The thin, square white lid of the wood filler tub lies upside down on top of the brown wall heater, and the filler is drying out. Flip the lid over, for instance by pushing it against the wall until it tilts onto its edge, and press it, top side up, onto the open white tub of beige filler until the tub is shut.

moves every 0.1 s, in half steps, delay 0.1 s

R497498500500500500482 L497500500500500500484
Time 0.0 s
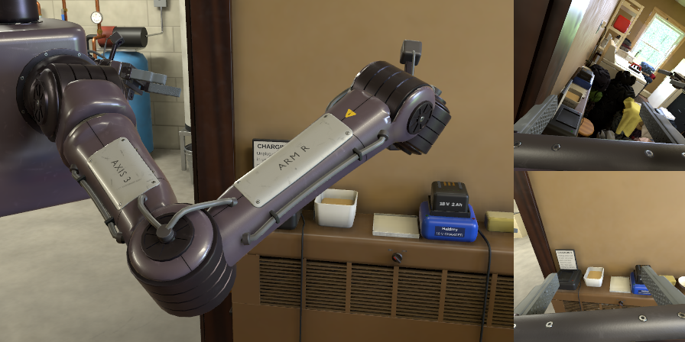C518 R550554487504519598600498496110e481569391 L453561589597515480488460409110e330590570

R499504507499504501500
R501510518496510504464 L497498500500500500468
R504520530493518510500
R508528540490524513460 L497498500500500500469
R508534545489528514460 L497500500
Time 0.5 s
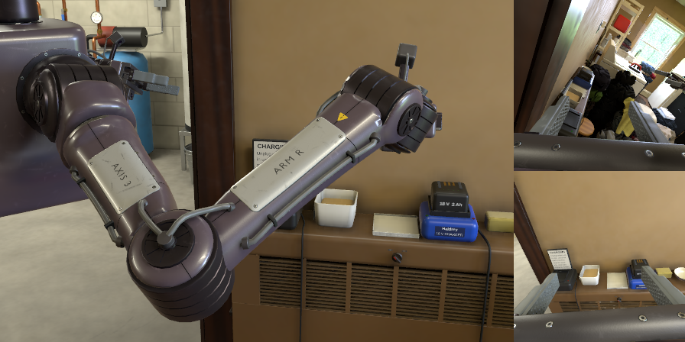C518 R551558491512523596599503487106e481571392 L453561589597515480488460409072e330590570

R508538548489530514460 L497500500500500500481
R508538551490530515460
R508538551489530517460 L497498500500500500482
R510538550487530515460
R508538548487532515460
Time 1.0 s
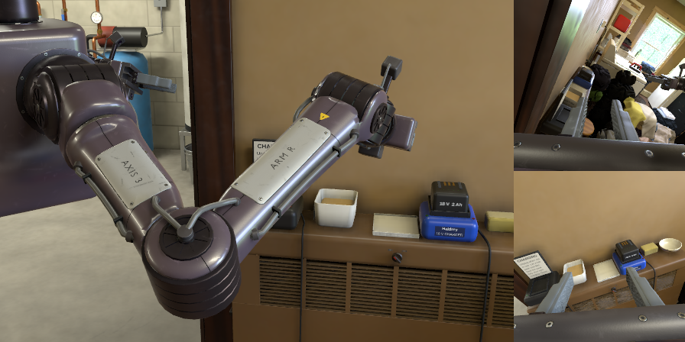C518 R555569506534537587590514459067e483571394 L453561589597515480488460409030e330589570

R510538547487532515460e544490533
R508538545487532515500e548514554
R508538545487530515500 L504504490496500499500
R507538547487530515500 L514508480489500500500e540542495
R507534544489528514500 L523510469483500503500e609594485
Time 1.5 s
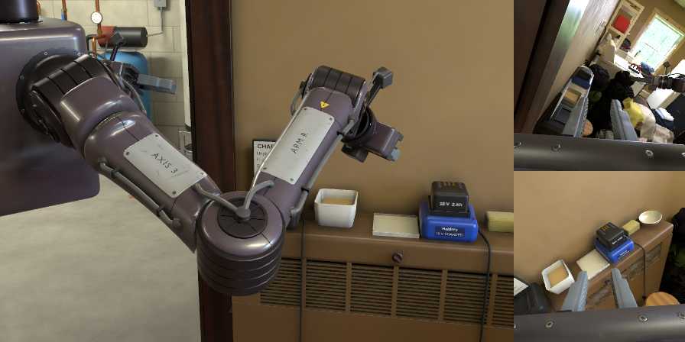C518 R558580519550553568571520433027e495571405 L454562587597515480488457410030e330590570

R505530537490524513500 L531510461479502504500e656610473
R505528531491522511500 L534512455479502504500e657584463
R504530533491524511500 L543514447477504505500e615550463
R503534540489528514500 L551518438472504505500e543518478
R502536545487530515500 L556522440467502507500e487498498
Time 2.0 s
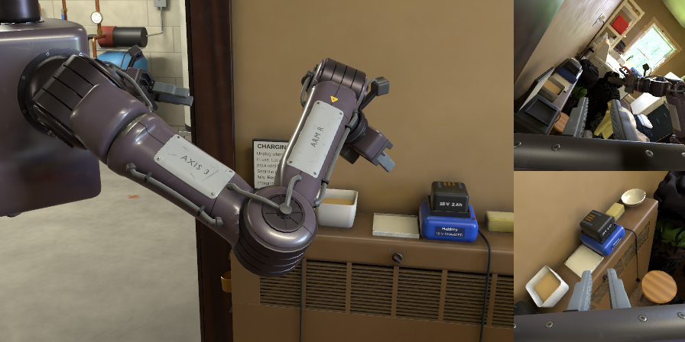C518 R560589529557565550550521416020e504577427 L465566575596513475488439422030e363612561

R501536550487530515500e523490609 L558524445465502507500e479494510
R501536550487530515500e522470599 L563526452465502507500e508502500
R501536547489530517500e528442588 L565526458466502505500
R501536544489530517500e531410579 L570524459466502505500
R504536541487530515500e522400582 L572526462465502507500
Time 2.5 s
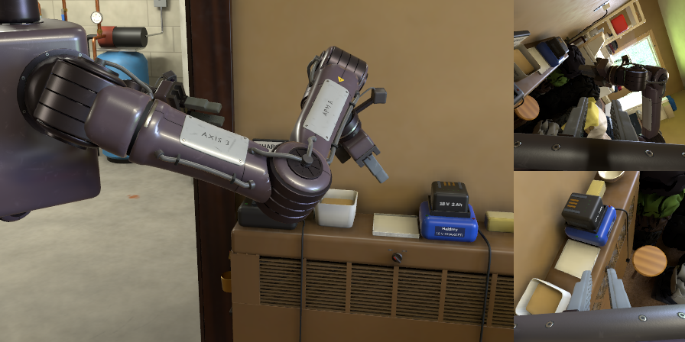C518 R561600543557579525521515404020e511571454 L483572562595510469491416446030e366613559

R504536541487532515500e502416596 L575526468465502507500
R503534542489532514500e478440614 L575528474466502505500
R500530542489528514500 L572526477467500507500
R500526537491524514500 L569526479467500507500
R500524531493522510500 L568524478469500505500
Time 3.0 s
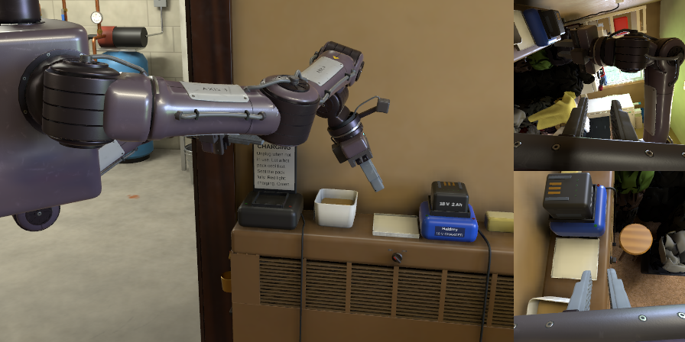C518 R562610556548588500492505400020e509551481 L504579553593505464496403475030e381616552

R500518520494518508500e440482587 L565524478472500505500
R496512510494510506500e449488562 L557520481475500505500
R494510497497504503500e474492531 L543516486479500504500
R497502494e489494511 L527510490487500501500
Re496498504 L511504494494500500500
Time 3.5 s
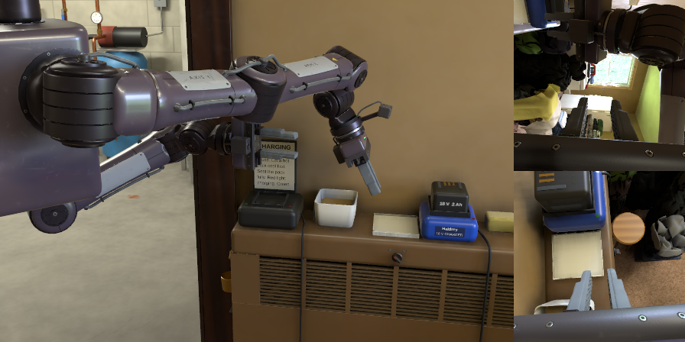C518 R562614560543590491481500402020e497546500 L520585548593500462500400499030e392615546

hold
hold
hold
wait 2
R494498494 L497498500
R492496491
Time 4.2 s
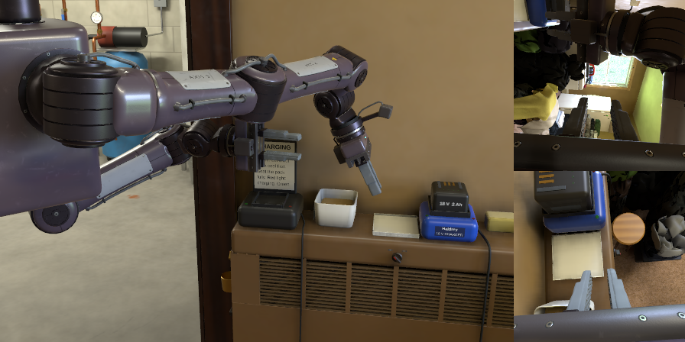C518 R563614560543590492481500402020e497546500 L521585548593500463500400500030e393615546

hold
L497498497
hold
hold
R506518494
R517540492e490518507
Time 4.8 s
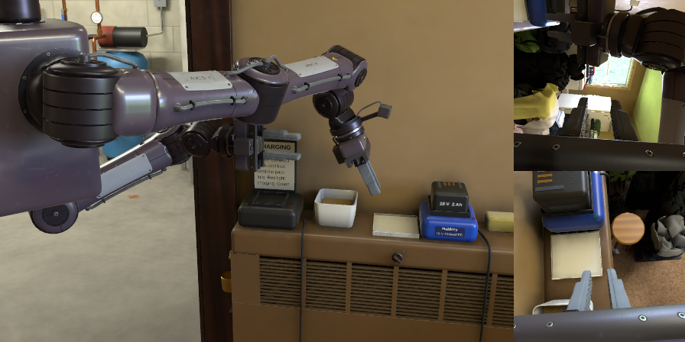C518 R562614560543590492481500402020e498547499 L520585548593500463500400500030e393615546

R524558487e491528506
R527566487e490532504
R523556489501502499500e493530501
R516540490e497526497
R511528492e499522496
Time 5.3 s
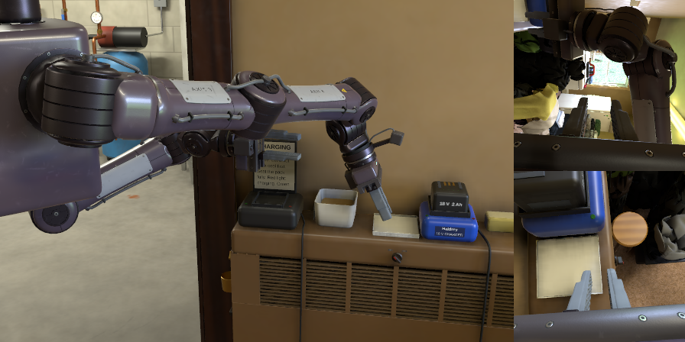C518 R569628558542590491480500402020e496554500 L520585548593500463500400500030e393615546

R509526492e497522494
R507524493e497522494
R507522493e497518497
R503512494e497510500
Re497506500
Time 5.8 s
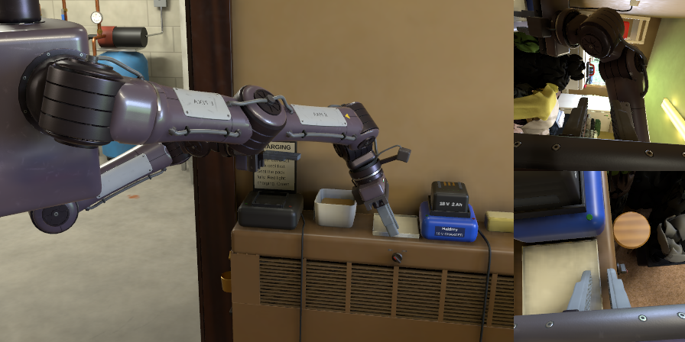C518 R573636557543590491480500402020e496559498 L520585548593500463500400500030e393615546

hold
R494502494499500501480
hold
hold
hold
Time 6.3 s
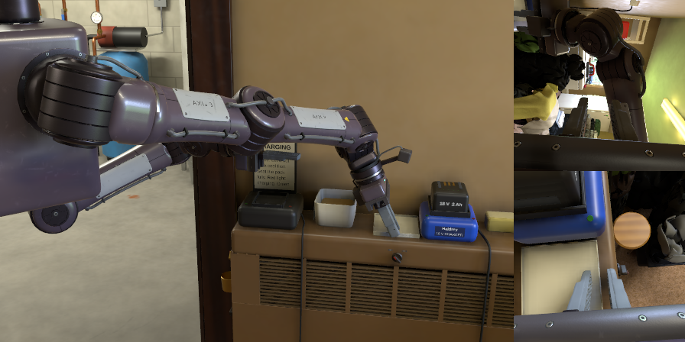C518 R573636557543590491480500402020e496559498 L520585548593500463500400500030e393615546

hold
R496504493
hold
hold
R494482489e516512479
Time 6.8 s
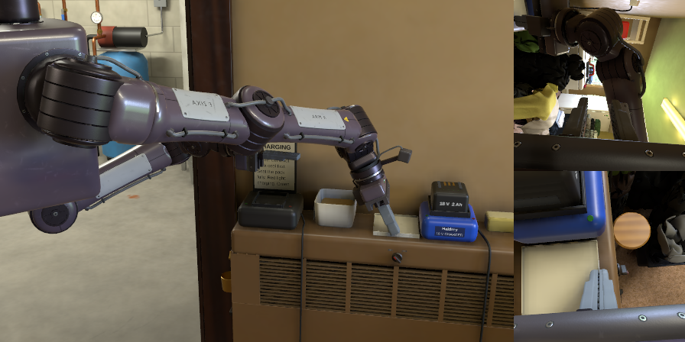C518 R573636557543590491480500402000e496559498 L520585548593500463500400500030e393615546

R493456482500498500500e529518458
R493426473501492499500
R488408465503484500500
R485400456500476500500
R483406455499472501500
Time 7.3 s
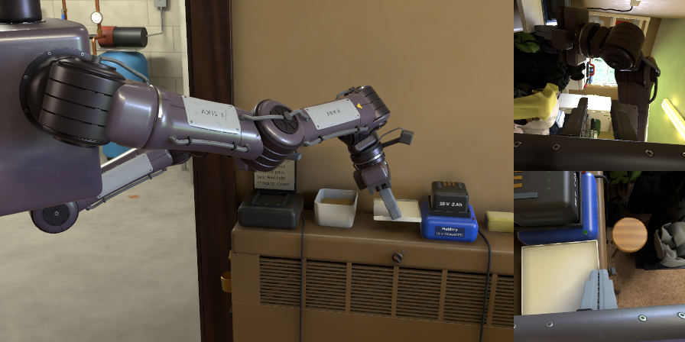C518 R572623552544590495486501401000e504563486 L520585548593500462500400500030e393615546

R483428463499476501500e503526477
R489452474500482500500e475562500
R492468474500488500500e459572515
R492470469499490501500e459556521
R489470469497490500500e462540521
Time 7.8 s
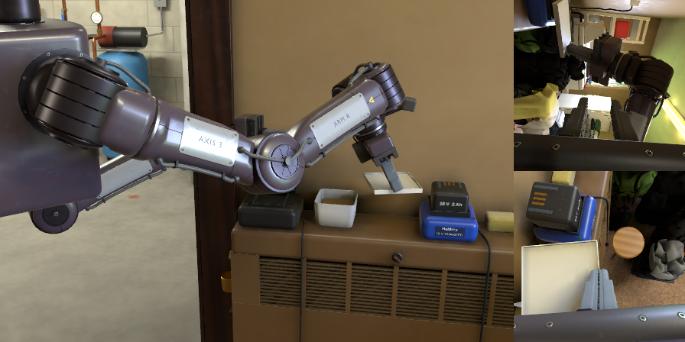C518 R570606543544590504506501400000e502574481 L520585548593500463500400500030e393615546

R486460466499486499500e457534528
R483446449500478497500e445536538
R481438435499474499500e443534534 L497498500
R481436429497472500500e456534510
R482440433500472500500e475532488
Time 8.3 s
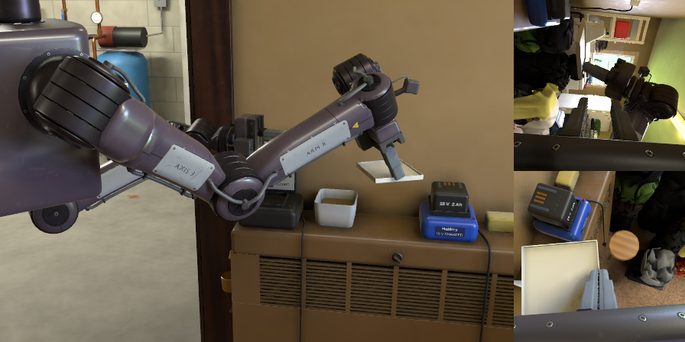C518 R567594531542590510523500403000e486585491 L520585548593500462500400500030e393615546

R486452449501478499500e489526480
R489468469499486499500e500518480
R494484486499492499500e504508487
hold
hold
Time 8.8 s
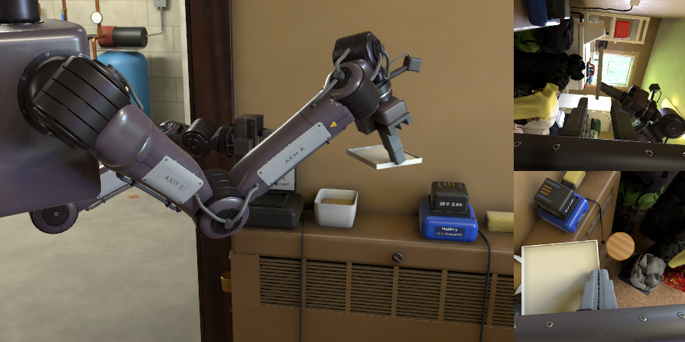C518 R564584519540590517539500408000e482591488 L520585548593500462500400500030e393615546

hold
hold
hold
R499498501
hold
hold
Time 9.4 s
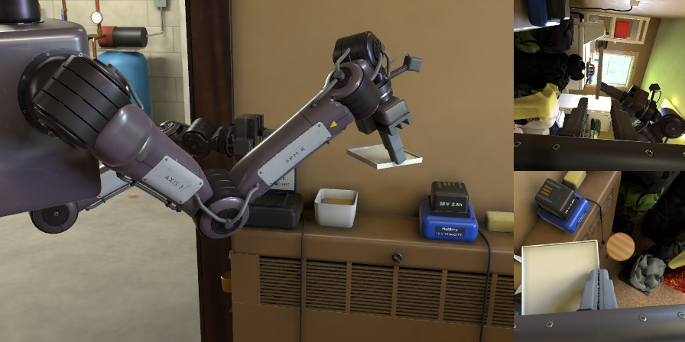C518 R564584520540590517539500408000e482591488 L520585548593500463500400500030e393615546

L500498497
L514498492
L533500485
L552500479
L565500475e554486495
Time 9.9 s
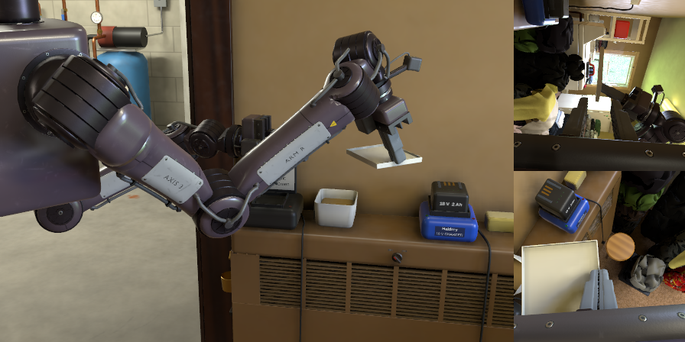C518 R564584520540590517539500408000e482591488 L526585546593500462500400500030e396614546

L565500472e552484502
L558498474e544484522
L551498478e538484524
L547498482e537484523
L538498485e531484526
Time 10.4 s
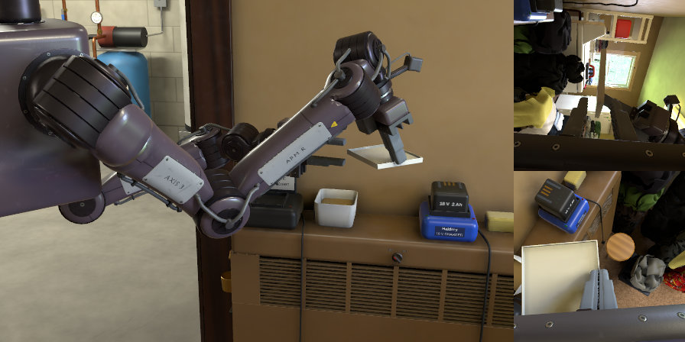C518 R564584520540590517539500408000e482591488 L543585539593500462500400500030e408611548

L528498489
L513498493
hold
hold
L496498501500500500470
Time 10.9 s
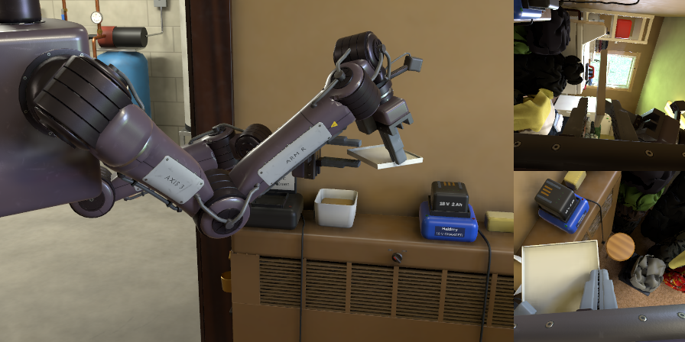C518 R564584519540590517539500408000e482591488 L549585537593500462500400500030e413608551

hold
hold
hold
hold
hold
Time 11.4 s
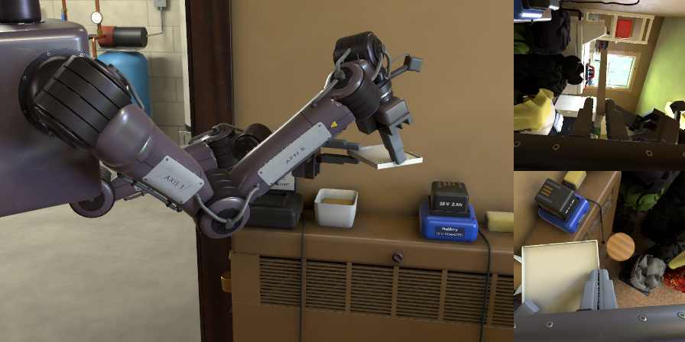C518 R564584520540590517539500408000e482591488 L549585537593500462500400500010e413608551

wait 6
L496498501
hold
hold
R497498500500500500520
hold
hold
hold
hold
hold
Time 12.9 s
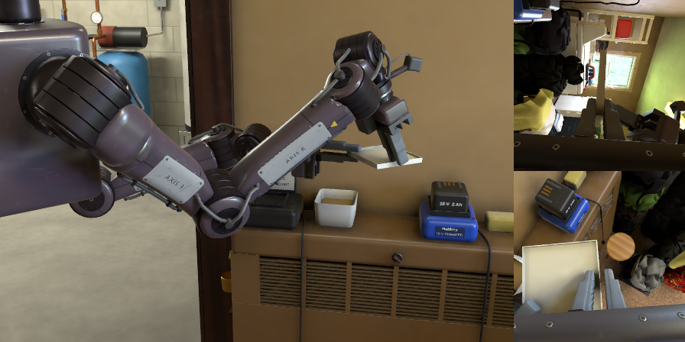C518 R564584520540590517539500408019e482591488 L549585537593500463500400500009e413608551

R496494499 L504504496
R493488499e509504486 L517516489
R494486500499500501500e513504482 L533530482e525486506
R500490503e516496487 L547542476e535478516
R506492511497500503530e520488492 L550544476493500504500e540476512
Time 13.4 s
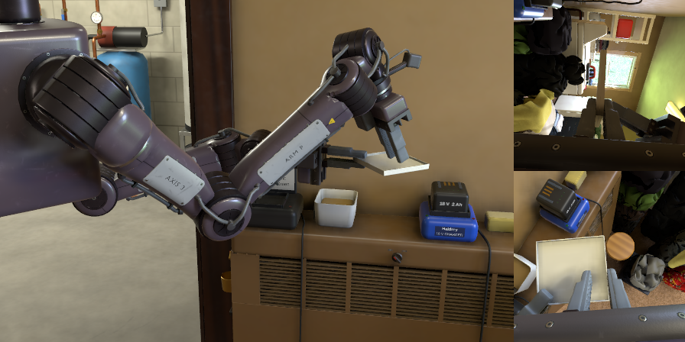C518 R564582520540590517539500408020e483592486 L553589535593500462500400500009e415607551

R508494517497500506500e524484493 L540538480480500508500e537476503
R508492514496500507540e525482495 L524524487457500517500e527482502
R507490513497500506540e524482496 L507508493435500525500e514490500
R506492511499500504540e520484497 L497500497418500533500e506496503
R503494509499500504540e516486496 L496498501408500537500e504496504
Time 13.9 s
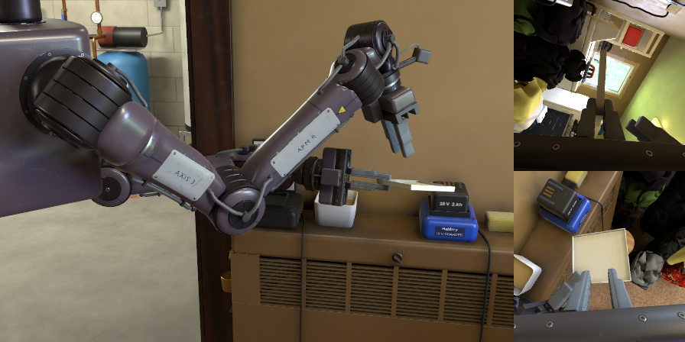C518 R567581523535593514539499408030e488588485 L563598530593499462512406531009e422602552

R500496506499500501540 L497498503402500540500e506496503
R499498504500500500540 L496498501399500540500e504496504
R499498501500500500539 L496496501399500540500e506496503
L496498501399500540500e506494503
L496498499398500542500e507496501
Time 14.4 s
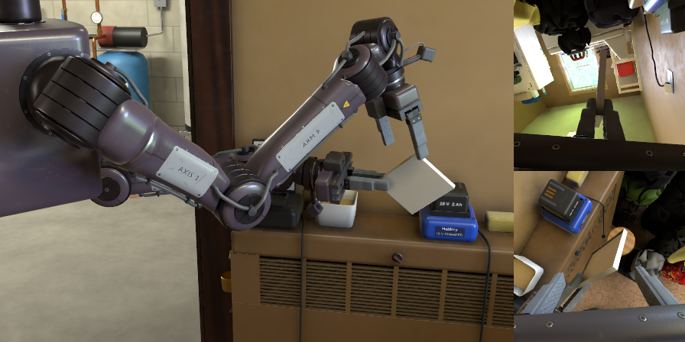C518 R568580524533593514539500408100e490587485 L563598531593500463536477590009e422603552

L497498500399500540500e506496500
L497498500399500540500e507496499
L497498500399502540500e506496503
L496498501399500540500e506496506
L496496501402500537500e504496507
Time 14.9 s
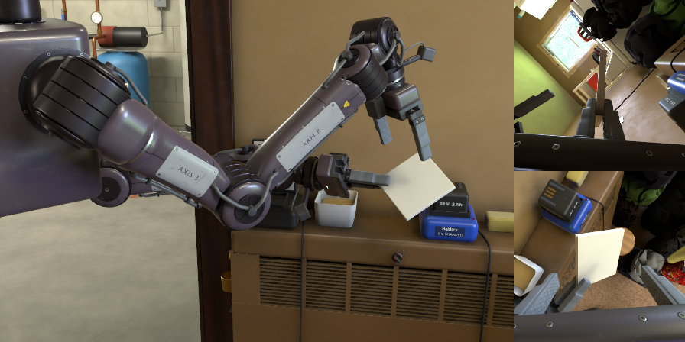C518 R568580524533593513539499408110e490587485 L563598530593500462526572564009e422603552

L497496500415500533500e504496504
L497498500435500525500e507496501
L497498500459500515500
L496498501482500507500
hold
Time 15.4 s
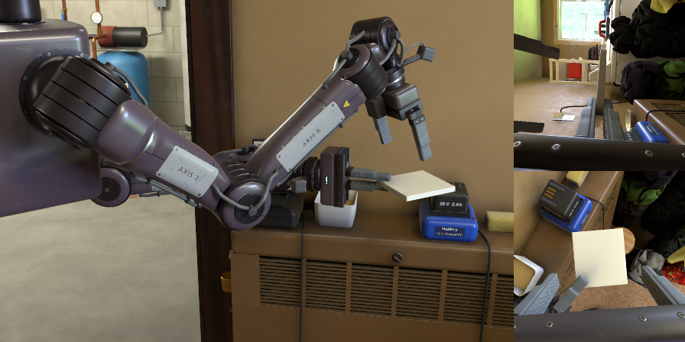C518 R568580524533593513539499408110e490587485 L563598530593499463501600502009e422603552

hold
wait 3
R494498503
hold
hold
hold
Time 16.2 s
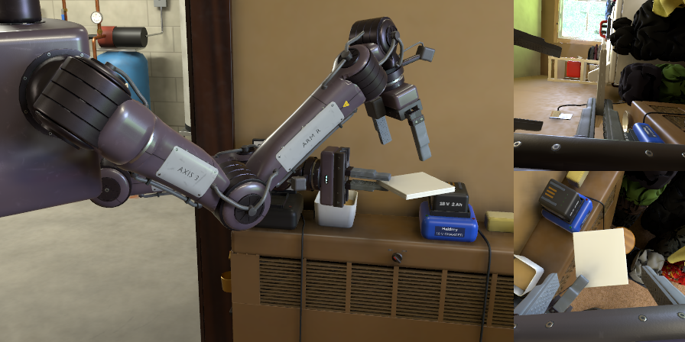C518 R568580525533593513539499408110e490587485 L563598530593500463500600500009e422603552

R504518501
R511538503
R516554504
R517558506
R514554506
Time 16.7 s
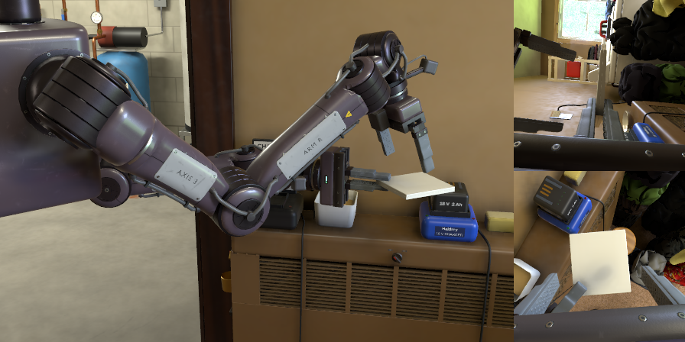C518 R570588525533593513539499408110e489589483 L562598530593500463500600500009e422603552

R513546504500500500500
R511540506
R508532506
R503518503
hold
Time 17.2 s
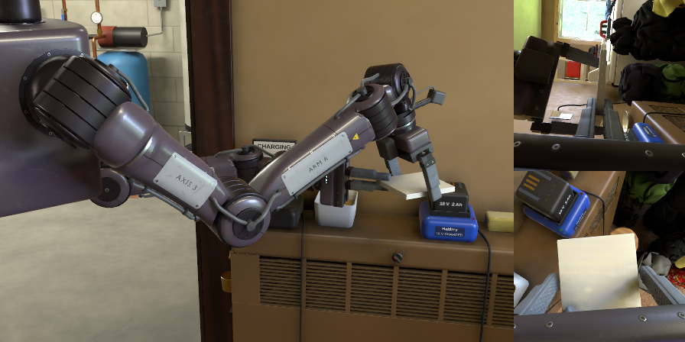C518 R574601527533594513539499408110e490591478 L563598530593500463500600500009e422603552

hold
R497496500500500500460
R497498500500500500460
R497498500500500500460
hold
R496496501500500500460
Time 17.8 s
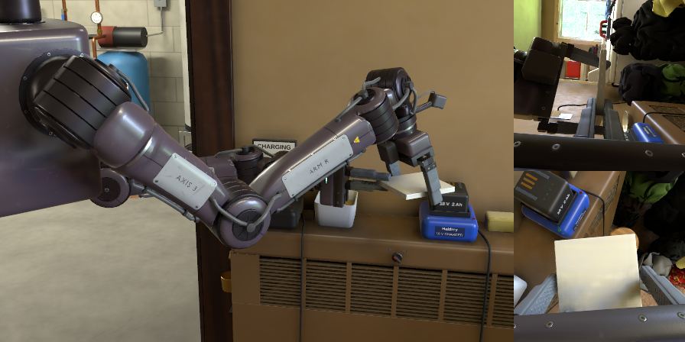C518 R575602527532594513539500408104e490592478 L563598531593500463500600500009e422603552

R497496500500500500490
R497498500500500500490
R497498500500500500490
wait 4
L496498501500500500521
hold
hold
hold
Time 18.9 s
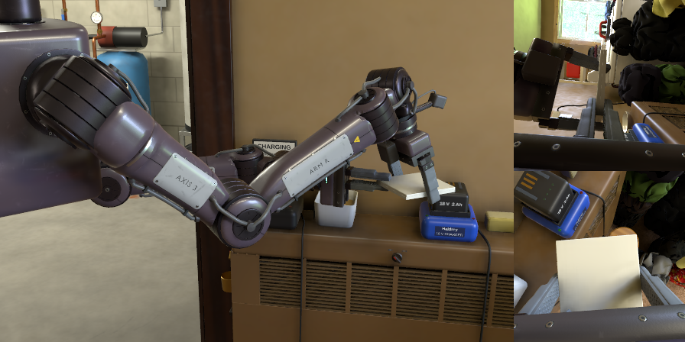C518 R575602527532594513539500408097e490591478 L563598530593500462500600500009e422602552

hold
hold
L486498503
L466498511
R490498507500496500500 L442498518
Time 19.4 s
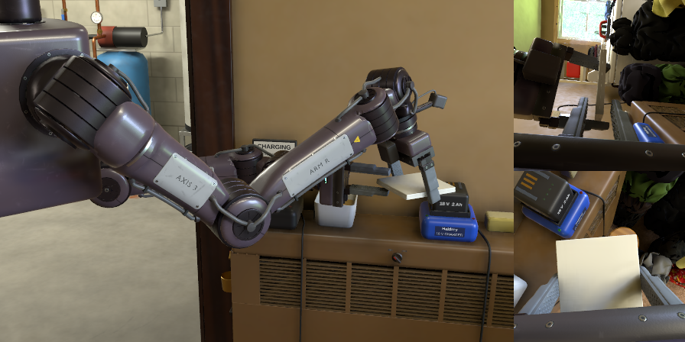C518 R575602527532594513539500408097e490591478 L562598531593500462500600500030e421603552

R481498521501490499500 L421496522
R470498538500480497500 L405496512
R461500552499472499500 L398498491
R456504560500466500500 L398500477e410528488
R454508565501464501500 L397500470
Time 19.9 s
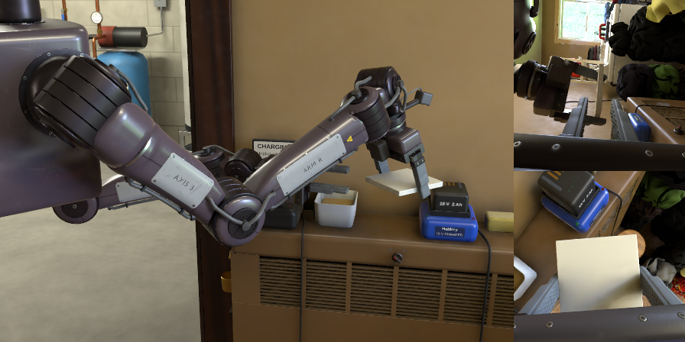C518 R570602534531593518552499414097e487592482 L540598533593500463500600500030e402612551

R454510565500464500500 L398498468
R454510565500464500500 L400498467
R453510566500464500500e494478531 L404498468
R453512566500464500500e501474530 L408498470
R453516563501464501500e504474524 L424500474
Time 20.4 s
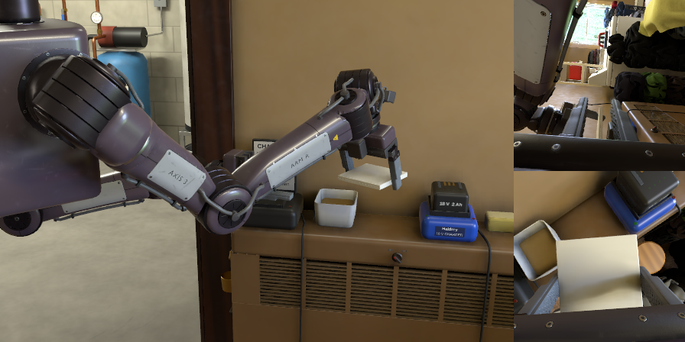C518 R558605553523594527578499437097e483589490 L513598525593500463500600500030e375616545

R454518562501464501500e510474518 L445500481
R457518559500464500500e518472513 L469498488
R460520553500466500500e521472507 L487500496
R466516542501472501500e520476503 L497500497
R474510531503480500500e520478500
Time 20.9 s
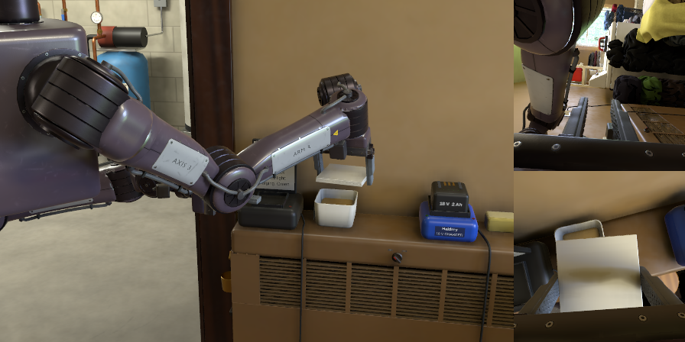C518 R546611570512594533594499467097e485583495 L500598521593500463500600500030e362614543

R483506517503488500500e517484497
R493500504500496500500
hold
hold
hold
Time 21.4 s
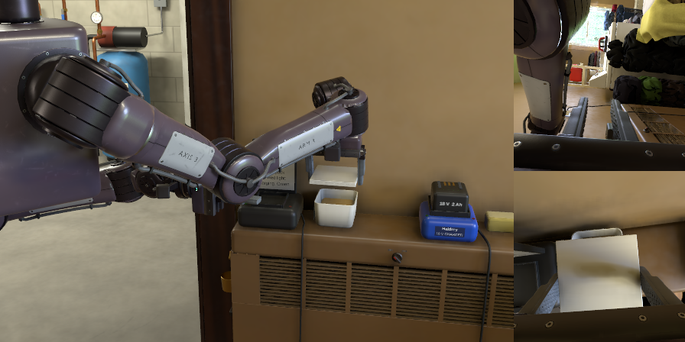C518 R542613575509594534597500476097e487579495 L500598521593500462500600500030e361614543

hold
hold
R499498496 L500500497
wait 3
R498512513
R501526527501498501500
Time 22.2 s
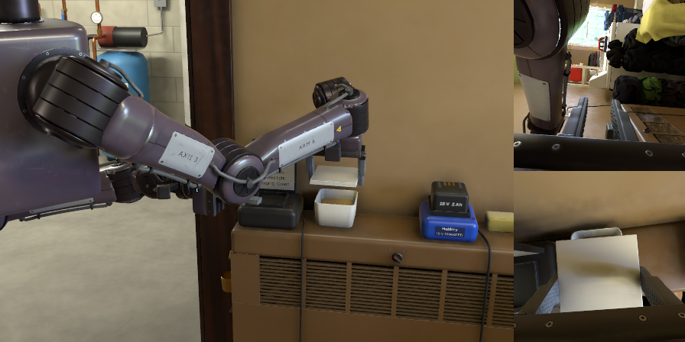C518 R542613575509594534597500476097e487580495 L500598521593500462500600500030e362614543

R505532528e526478492
R505532525e521478496
R504530516e516482496
R499526507e513486496
R499522501
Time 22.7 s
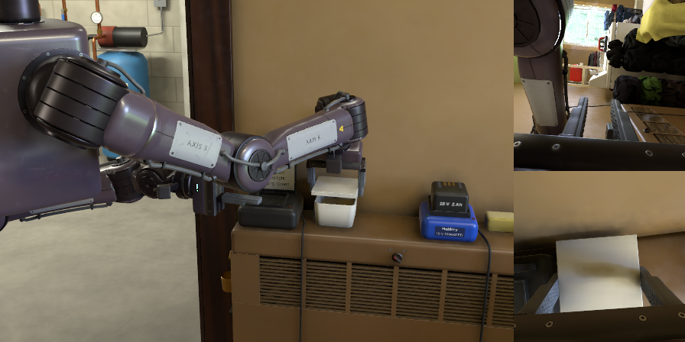C518 R544622582508593535597500477097e492575494 L501598521593500462500600500030e362614543

R499522499
R497520497 L499498499
R497518497
R499514499
R497518497
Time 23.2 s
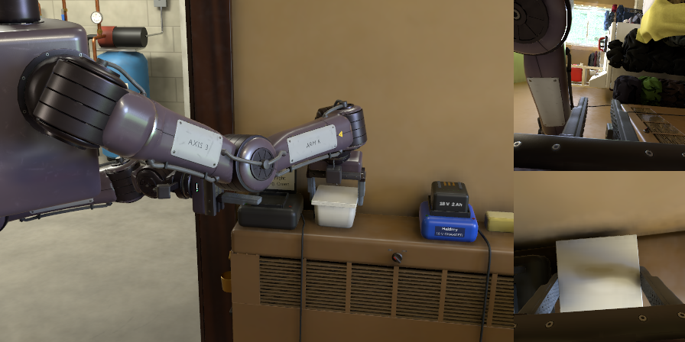C518 R544627582508593535597500477097e493576493 L500598521593500462500600500030e362614543

R496526499
R497532497
R497532497
R497532497
hold
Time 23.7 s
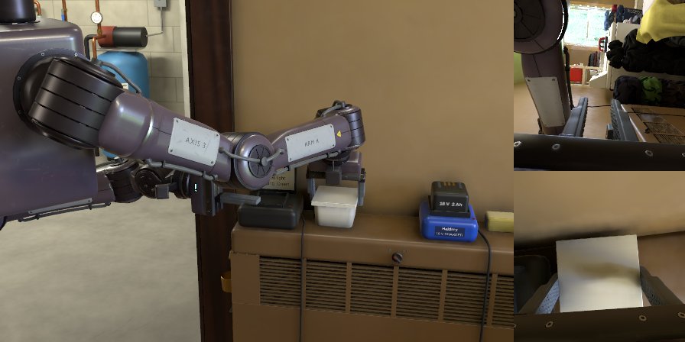C518 R544628582509593536597499477097e493575493 L500598521593500462500600500030e362614543

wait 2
R497522497
R497514497
R497506497
R496498499
R496488499
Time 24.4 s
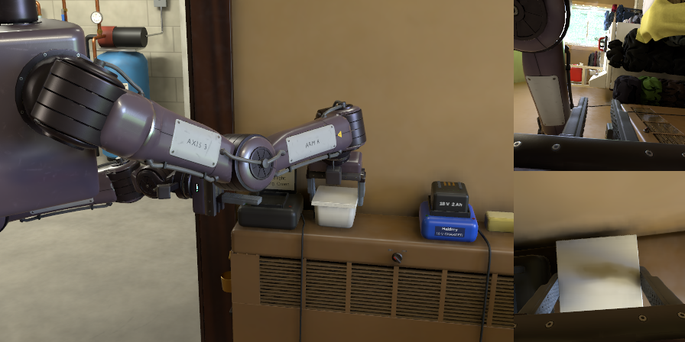C518 R544628582509593535597500477097e493576492 L501598521593500462500600500030e362614543

R496482499
R496480499
hold
hold
hold
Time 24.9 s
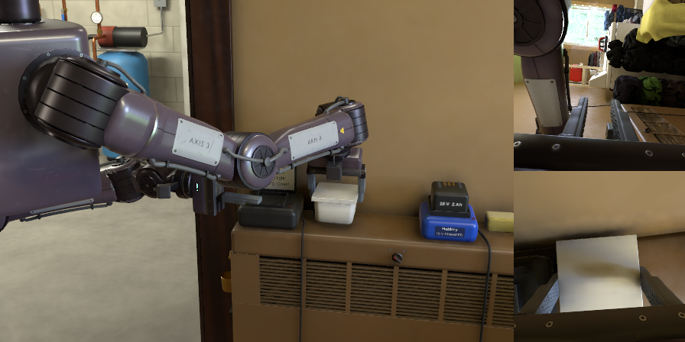C518 R544625582508593535597500477097e493574493 L500598521593500462500600500030e362614543

R497504497
R497510497
R497510497
R497504497500500500513
R497500497
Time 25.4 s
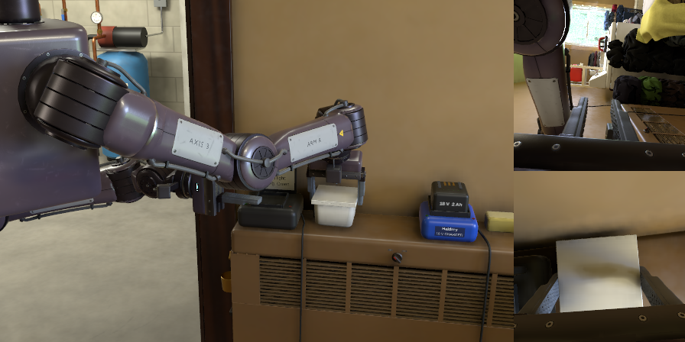C518 R544627582508593535597500477097e493575493 L501598521593500462500600500030e362614543

hold
hold
hold
hold
hold
